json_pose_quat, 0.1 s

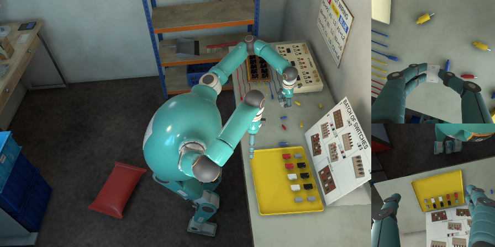R 320 -190 1153, 0 0 -100, 0 100 0, 126, tips 0 -75 146, 12 74 147, -12 74 147. L 484 289 903, -2 11 -99, 40 -91 -11, 17, tips 0 17 144, 12 -17 146, -12 -18 146. Base. Camera 315 -1017 2188, -20 64 -74, 98 17 -12
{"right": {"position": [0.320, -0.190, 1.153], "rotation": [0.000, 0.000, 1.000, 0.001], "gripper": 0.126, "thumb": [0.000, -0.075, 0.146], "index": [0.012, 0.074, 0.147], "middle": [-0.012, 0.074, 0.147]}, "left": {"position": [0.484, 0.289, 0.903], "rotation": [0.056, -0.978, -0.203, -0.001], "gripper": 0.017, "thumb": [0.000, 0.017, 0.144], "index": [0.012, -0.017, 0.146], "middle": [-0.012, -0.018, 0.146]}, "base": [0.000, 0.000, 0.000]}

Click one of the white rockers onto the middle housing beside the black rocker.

{"right": {"rotation": [0.000, 0.000, 1.000, 0.000]}, "left": {"position": [0.467, 0.350, 0.903], "rotation": [0.076, -0.980, -0.181, -0.003], "gripper": 0.002, "thumb": [0.000, -0.011, 0.129], "index": [0.012, 0.006, 0.135], "middle": [-0.012, 0.005, 0.136]}}
